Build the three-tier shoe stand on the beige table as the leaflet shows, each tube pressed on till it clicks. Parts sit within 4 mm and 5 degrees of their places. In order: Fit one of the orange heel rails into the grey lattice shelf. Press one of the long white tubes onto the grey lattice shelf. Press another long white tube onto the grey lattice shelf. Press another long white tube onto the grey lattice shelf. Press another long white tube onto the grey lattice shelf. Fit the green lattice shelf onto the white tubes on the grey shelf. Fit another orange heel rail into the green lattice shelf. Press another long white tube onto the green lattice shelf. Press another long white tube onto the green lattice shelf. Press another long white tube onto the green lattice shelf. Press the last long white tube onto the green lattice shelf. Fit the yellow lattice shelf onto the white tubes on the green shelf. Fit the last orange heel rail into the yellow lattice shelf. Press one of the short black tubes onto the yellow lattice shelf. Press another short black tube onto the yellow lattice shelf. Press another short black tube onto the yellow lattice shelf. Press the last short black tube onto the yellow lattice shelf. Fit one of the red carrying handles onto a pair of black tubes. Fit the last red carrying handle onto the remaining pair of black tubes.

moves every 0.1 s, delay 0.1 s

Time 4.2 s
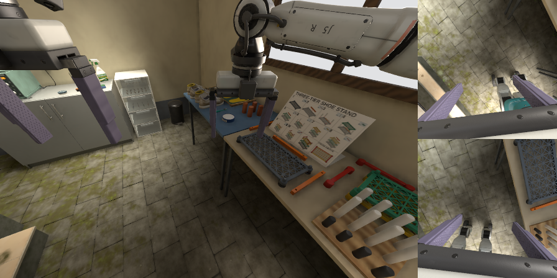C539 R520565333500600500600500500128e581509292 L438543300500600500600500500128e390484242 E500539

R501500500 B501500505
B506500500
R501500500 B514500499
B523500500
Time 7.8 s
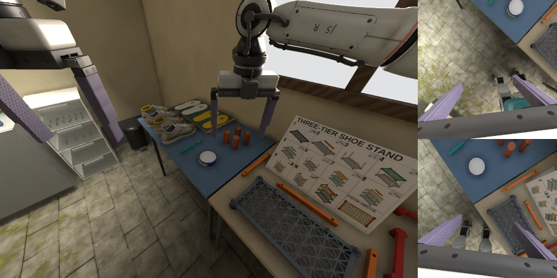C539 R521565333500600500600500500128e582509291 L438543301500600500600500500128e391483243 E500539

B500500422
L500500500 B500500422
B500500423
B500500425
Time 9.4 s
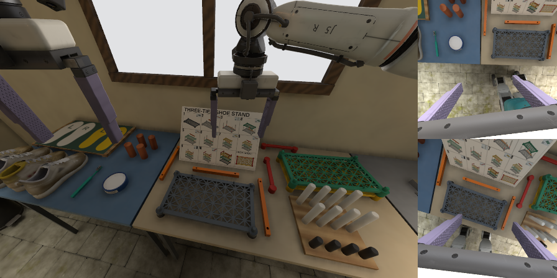C539 R521565333500600500600500500128e582509291 L438543301500600500600500500128e390483243 E500539

R500500500
hold
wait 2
E489506
E466518
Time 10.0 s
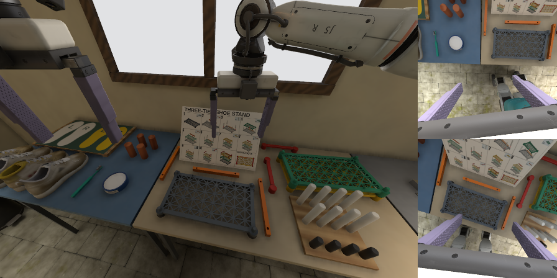C539 R520565333500600500600500500128e582509291 L438543301500600500600500500128e390483243 E500539

E445529
E439531
E456523
hold
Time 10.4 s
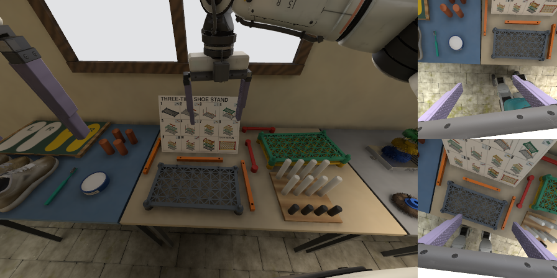C544 R501563336500600500598500519128e569507306 L426541289500600500598500519128e390481223 E490545

hold
hold
hold
hold
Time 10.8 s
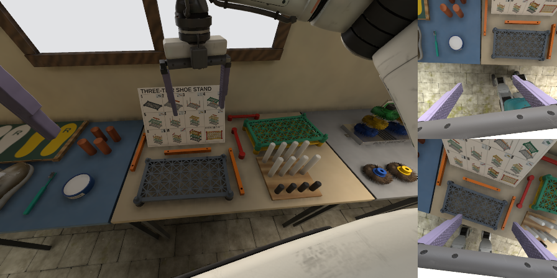C547 R492562336500600500596500527128e562506312 L421540283500600500596500527128e390480215 E485547

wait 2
R499501499
R496503496498501502500
R490507491495502505500
R485510487493503508500
R480512482490505510500e505511504
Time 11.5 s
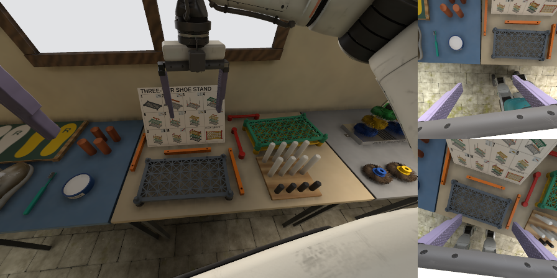C547 R489564333495600495597506524128e563508312 L421540283500600500596500527128e390480215 E485547

R476513476487507512500e506512504
R472512471484509513500
R469508467481511515500
R465503465477513517500e512524505
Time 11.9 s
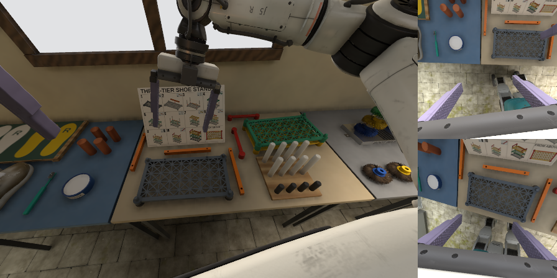C547 R478569321475594476596528509128e565514314 L421540283500600500596500527128e390480215 E485547

R464497464473516517500
R464489465469519516500
R465481468465521515500
R467473476461524514500e516532500
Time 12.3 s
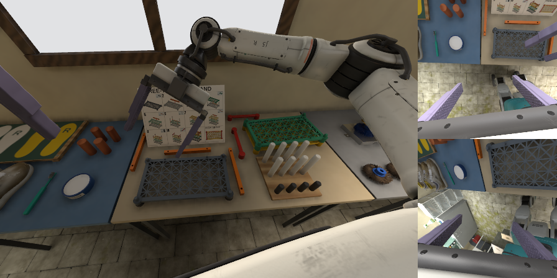C547 R460565304441563449581545462128e571530317 L421540283500600500596500527128e390480215 E485547

R470467486457526512500e517532498
R474464497453526510500e516537496
R478463509449526509500e515538494
R482466520447525507500e514536492
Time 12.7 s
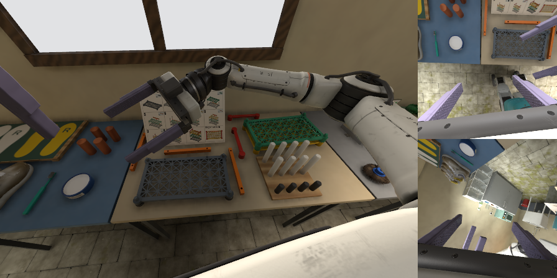C547 R448550302414514451550507414128e579544315 L421540283500600500596500527128e390480215 E485547

R485472528445523504500e508534492
R487480534443521503500e505534491
R489490537443519502500
R491501538444517500500
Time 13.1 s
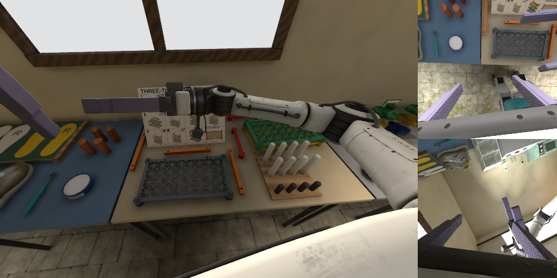C547 R443541314403485480525442422128e581555312 L421540283500600500596500527128e390480215 E485547

R492511537445516498500
R494522535448515496500
R497533532451514494500e492521493
R501542529454514492500e492518494
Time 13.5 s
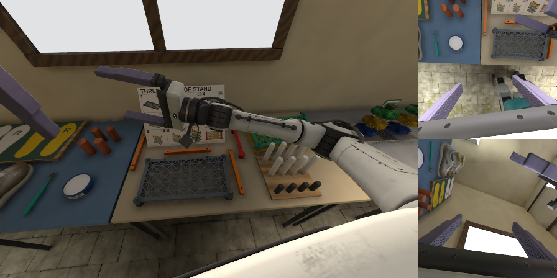C547 R439550332402492520507400496128e579568308 L421540283500600500596500527128e390480215 E485547

R506548524457514489500e493514495
R511552520461514487500e494510496
R517554516465513486500e495507497
R522553511468513484500e497505498
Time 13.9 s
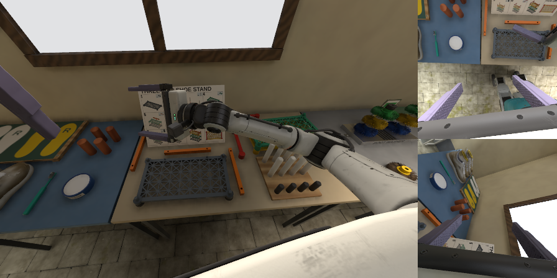C547 R443570340409523533496413549128e577573307 L421540283500600500596500527128e390480215 E485547

R526550505471512483500e497502500
R529546500473510484500e499500500
R531541495475509484500e500500500
R532536490477508484500e499499501
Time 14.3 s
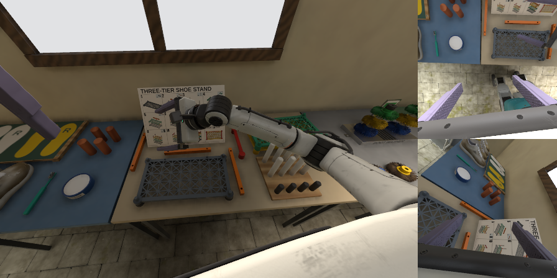C547 R456593341427562528489449585128e576574306 L421540283500600500596500527128e390480215 E485547

R531530486479506485500e499499501
R529524485482505486500e499499501
R527519484484504487500e499499501
R525514484485503489500e499499501
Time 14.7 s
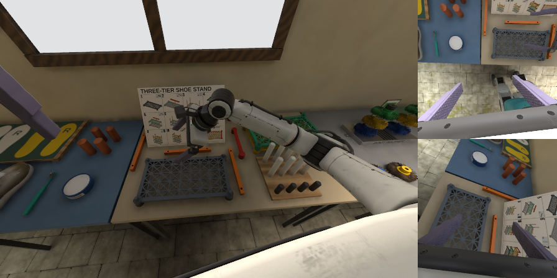C547 R470604334444582512489478597128e576574306 L421540283500600500596500527128e390480215 E485547

R522511485487502490500e499499501
R519508486490502491500e499499501
R515505488492501493500e499500500
R511503491494501495500
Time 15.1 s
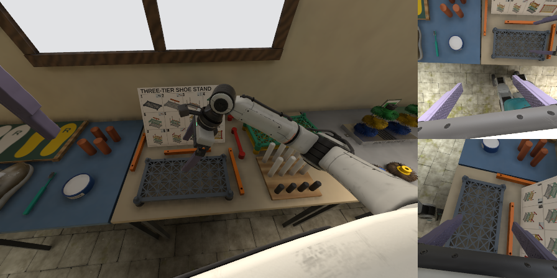C547 R478608328455589499490496599128e576574306 L421540283500600500596500527128e390480215 E485547

R508503494496500497500
R504501497498500498500
R501500499499500499500
R500500500
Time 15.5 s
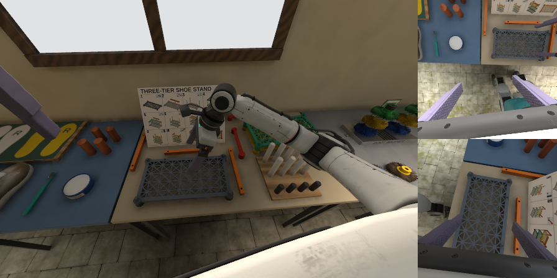C547 R480609326458591496490500600128e575574306 L421540283500600500596500527128e390480215 E485547

hold
hold
R497501511500500500460 L492494505503501501500
R494505522500500500460 L481489511506502501500
R491515531500500500460 L469493518510504502500
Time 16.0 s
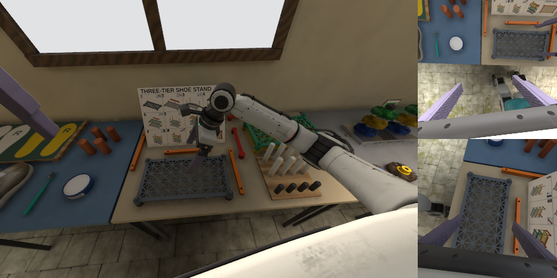C547 R480609330458591496490500600126e573573307 L418538285499600503597500526128e389481213 E485547

R489526537500500500460 L460500523513506503500
R489532540501500500460 L456505526514506503500
R489534540501501500463 L456507526515506503500
R490533538 L458508525515506503500
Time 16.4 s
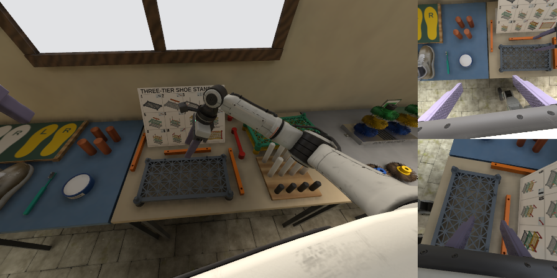C547 R475621346458591495490501599044e563573308 L401539295497597523598499517128e381490208 E485547

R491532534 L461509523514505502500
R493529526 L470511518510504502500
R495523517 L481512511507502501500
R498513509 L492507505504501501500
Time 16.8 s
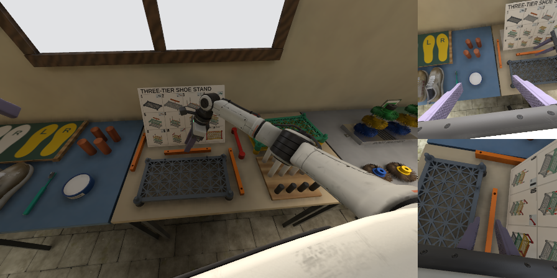C547 R471634359458591495490501600038e552572308 L386543303496592540600500510128e375500204 E485547

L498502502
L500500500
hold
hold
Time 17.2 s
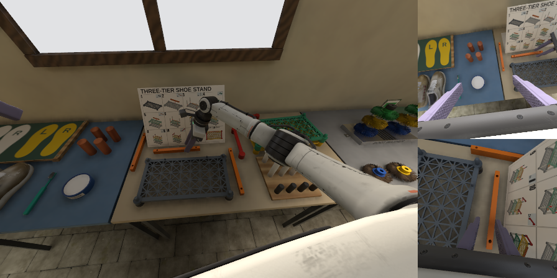C547 R471636360458591496491500600038e551572308 L384544304496591542600500509128e375501204 E485547

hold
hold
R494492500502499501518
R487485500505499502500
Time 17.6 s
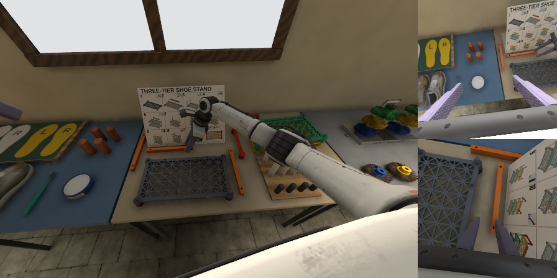C547 R471636360458591496490500600038e551572308 L384544304496591542600500509128e375501204 E485547

R478487501509499503500
R471493500511499505500
R469497499511499505500
R472501500510500505500
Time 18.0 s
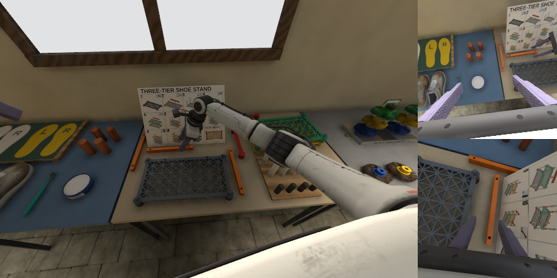C547 R460631360453588508489485598056e550574307 L384544304496591542600500509128e375501204 E485547

R477505500508500504500
R484508499505500503500
R493506500503500502500
hold
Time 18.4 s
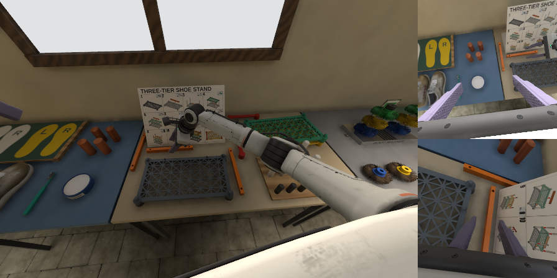C547 R452633360448584517490475596056e548577305 L384544304496591542600500509128e375501204 E485547

R500500500
hold
R499502500
R493508501
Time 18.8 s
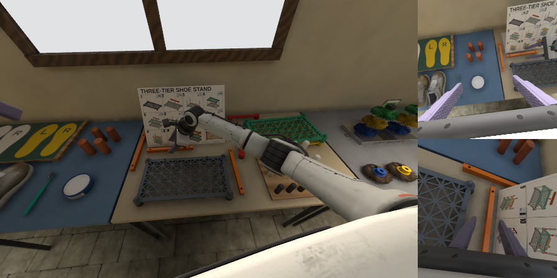C547 R451634360448584517490474596056e548577305 L384544304496591542600500509128e375501204 E485547

R487514501
R489518501
R495519501
R499513500
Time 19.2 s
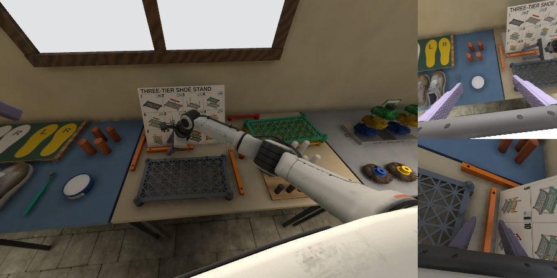C547 R447640360448584517490474596056e542578303 L384544304496591542600500509128e375501204 E485547

hold
hold
hold
R501500501499500500460
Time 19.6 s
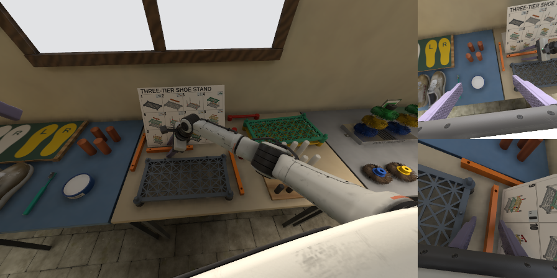C547 R447642360448584517490474596056e541578303 L384544304496591542600500509128e375501204 E485547

R501500501499500500460
R500500500500500500460
hold
R500500500500500500460
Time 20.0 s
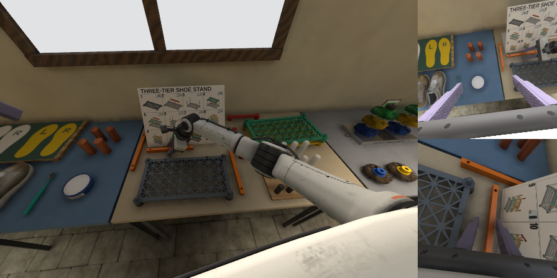C547 R447642361448584517490475596031e541578303 L384544304496591542600500509128e375501204 E485547

R500500500500500500479
hold
hold
R501498499
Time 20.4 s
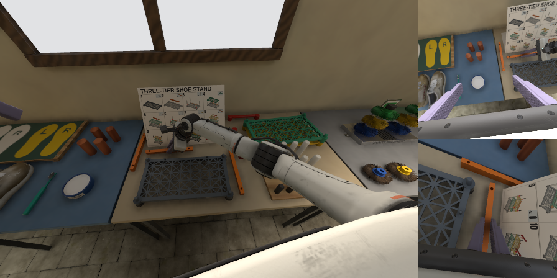C547 R447642361448584517490474596015e541578303 L384544304496591542600500509128e375501204 E485547

R506490496498501500500
R514481491495501499500
R525476484492500499500e529497508
R533477479489501499500e536498507
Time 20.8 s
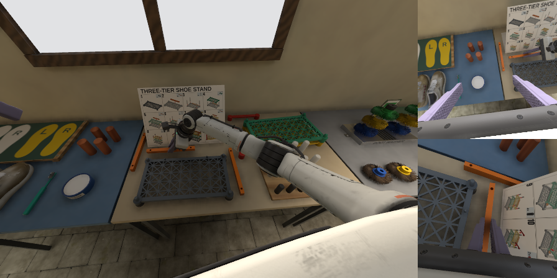C547 R452636358449585513491479597015e545578304 L384544304496591542600500509128e375501204 E485547

R537481476488501499500
R536484476488500499500
R529492480490500499500
R520500486492500500500
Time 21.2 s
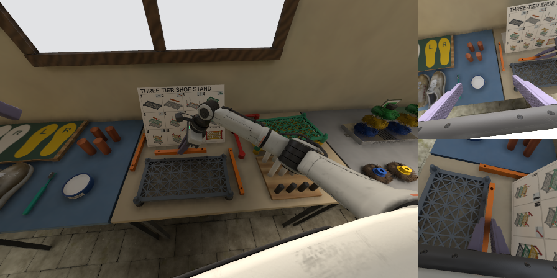C547 R468628347450587499492497600015e564578306 L384544304496591542600500509128e375501204 E485547

R510503492
hold
R500500500
hold
hold
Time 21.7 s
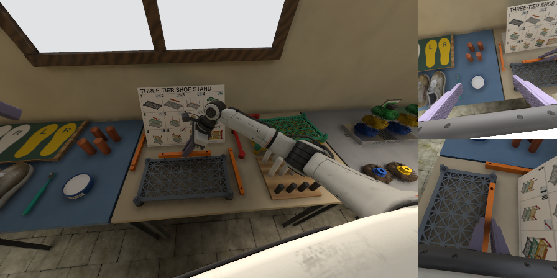C547 R471629345450586496492500600015e566579305 L384544304496591542600500509128e375501204 E485547

R500501500
R500502500500501501500
R501503500500501502500
R501503501500500502500
R500506501
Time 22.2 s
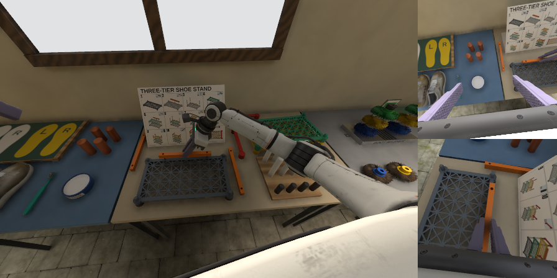C547 R471630345448586496493500600015e567580304 L384544304496591542600500509128e375501204 E485547

R500508500
R500509500
R500508500
R500505500
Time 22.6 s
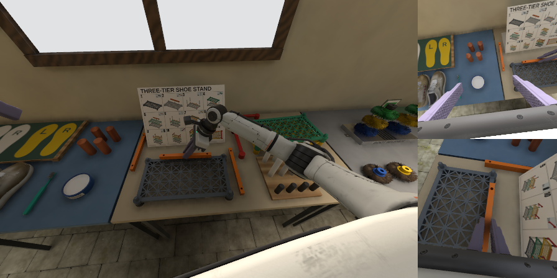C547 R471633345448585496492500600015e566581303 L384544304496591542600500509128e375501204 E485547

hold
hold
R500500500500500500523
hold
hold
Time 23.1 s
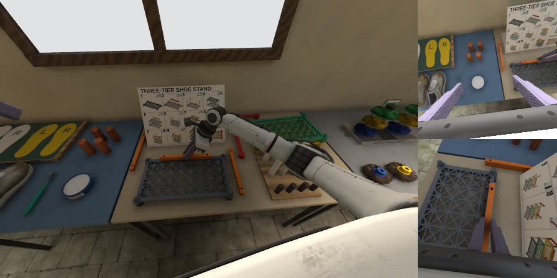C547 R471634345448585496492500600015e566581303 L384544304496591542600500509128e375501204 E485547

hold
hold
hold
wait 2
R510491498500499500500
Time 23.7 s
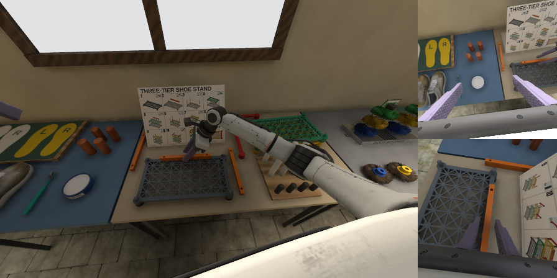C547 R471634345448585496493500600038e566581303 L384544304496591542600500509128e375501204 E485547

R521483496500498501503
R533481493500496502500
R542482490499494502500
R546483490499494502500
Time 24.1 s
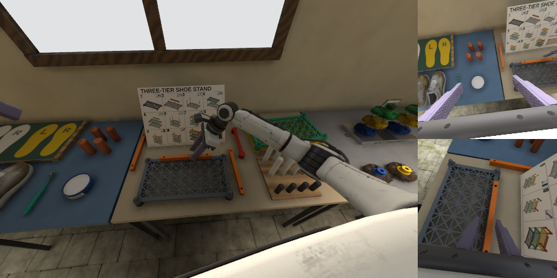C547 R485626343447584493487500599041e580580302 L384544304496591542600500509128e375501204 E485547

R547485489499494502500
R548486489499493502500
R548486489499493502500
R548486489499494502500
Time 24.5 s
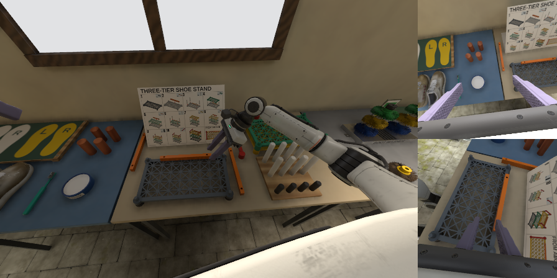C547 R506620338445582487478500598041e597576295 L384544304496591542600500509128e375501204 E485547

R548486489499494502500
R548487489499494502500
R548487489499494502500e531480482
R548487489499493502500
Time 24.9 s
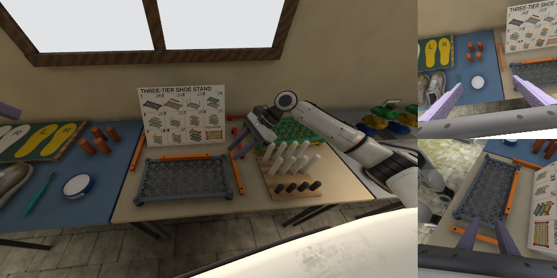C547 R528614333444581482469500595041e612569287 L384544304496591542600500509128e375501204 E485547

R547487489499493502500
R547488489498494502500
R547489489498494502500
R545490490499494501500
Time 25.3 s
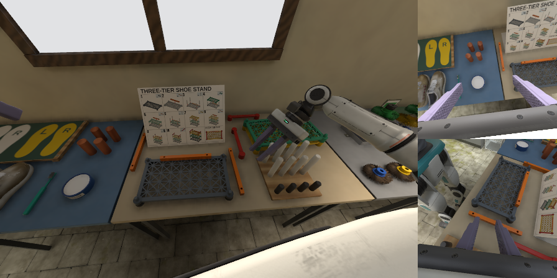C547 R549608329443578475460500592041e623560279 L384544304496591542600500509128e375501204 E485547

R542492490499495501500
R535497492499496501500
R526501494499496501500
R514502497
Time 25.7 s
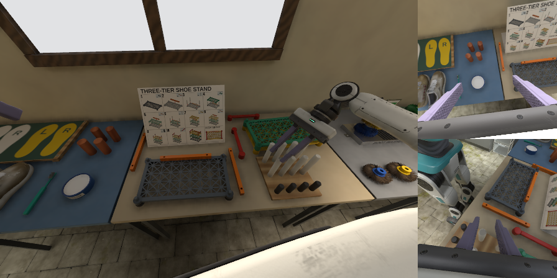C547 R564606325443577471454500589041e627554274 L384544304496591542600500509128e375501204 E485547

hold
hold
hold
hold
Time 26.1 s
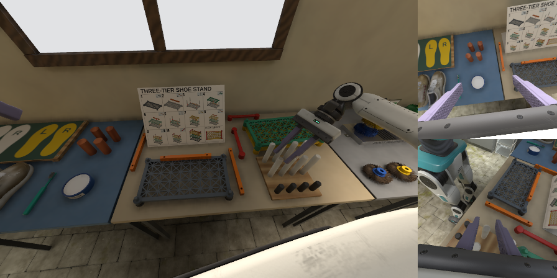C547 R566607325443577470454500589041e628554274 L384544304496591542600500509128e375501204 E485547

R499515500
R499529500
R499532499
R499527500
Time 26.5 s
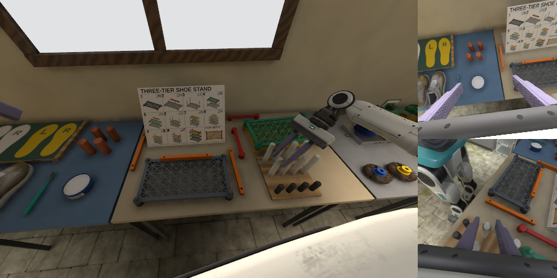C547 R565615325443577470454501589041e627556274 L384544304496591542600500509128e375501204 E485547

R500516500
R499506500
R500501500
hold
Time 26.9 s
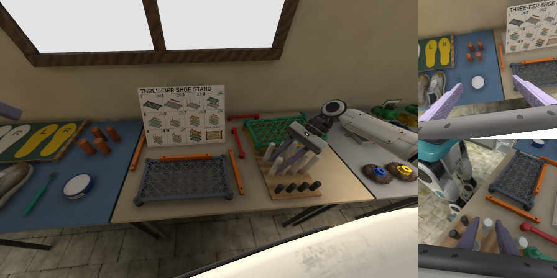C547 R565621325443577470454500589041e626559274 L384544304496591542600500509128e375501204 E485547

R500499500501500500460
hold
R500500500500500500500
hold
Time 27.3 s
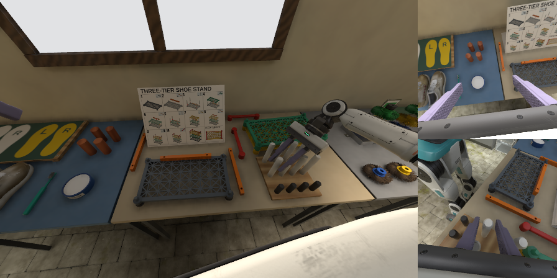C547 R565621325443577471454500589022e626559274 L384544304496591542600500509128e375501204 E485547

R500500500
hold
R500498500
R499485500
R496470500
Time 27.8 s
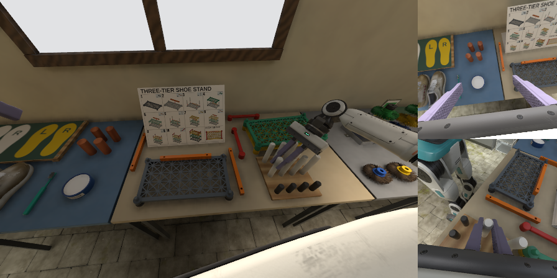C547 R565620325443577470454500589020e626558274 L384544304496591542600500509128e375501204 E485547

R485462502500502500500
R473462504500504500500e498495507
R460471505500505500500e493502512
R451481506499507501500
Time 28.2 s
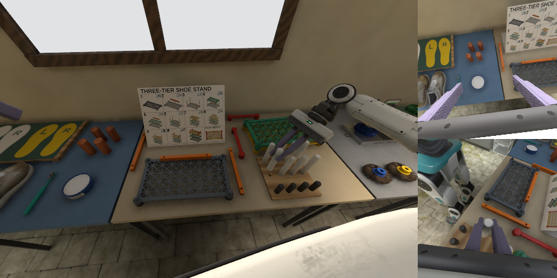C547 R559605326443577472456500590020e626555275 L384544304496591542600500509128e375501204 E485547

R447490507499508501500
R447496508500507501500
R447500508501507501500
R446502508501508501500
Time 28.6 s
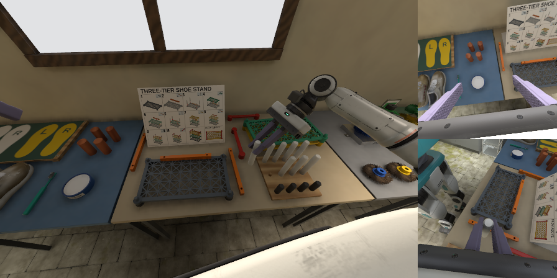C547 R533600329440577479467500594020e617564285 L384544304496591542600500510128e375501204 E485547

R446503507500508500500
R447503507500508500500
R447503507500508501500
R447503507500507501500
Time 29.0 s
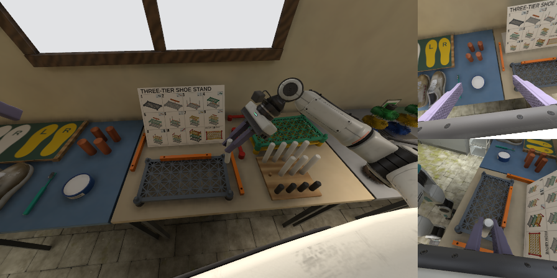C547 R512601331438577485477500597020e607570292 L384544304496591542600500510128e375501204 E485547

R447503508501507500500
R447503508501508500500e464506518
R447504508500508500500e463505516
R447504507500508500500e460505514
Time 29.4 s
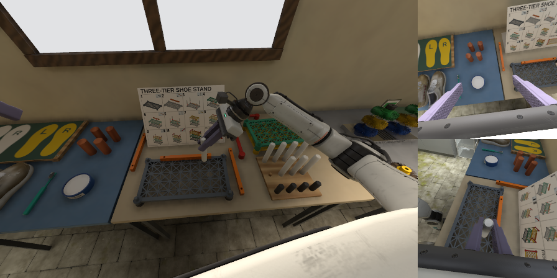C547 R485603335437577493489500599020e586574303 L384544304496591542600500510128e375501204 E485547

R447504507501508500500e459503512
R447503508501507501500
R448503508500507501500
R449504508500508500500
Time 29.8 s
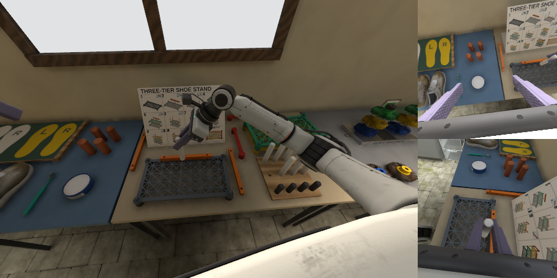C547 R464604337436577499499500600020e572575306 L384544304496591542600500510128e375501204 E485547

R449505508501508500500
R450505507501507500500
R452506507501507500500
R455508507500507500500
